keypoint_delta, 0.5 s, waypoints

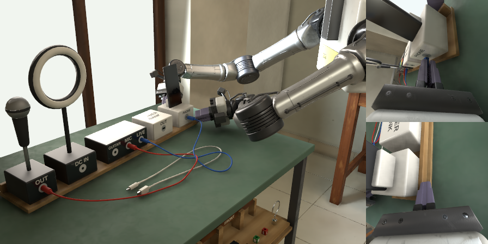R -65 486 1335, -18 65 -74, -86 26 43, 0. L 58 477 1221, -97 24 7, 25 94 24, 5. Base. Camera 529, 0 38 93, 100 0 0

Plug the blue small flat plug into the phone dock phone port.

R505500496500500501500500501 L487498507499494504502502506 B500500500
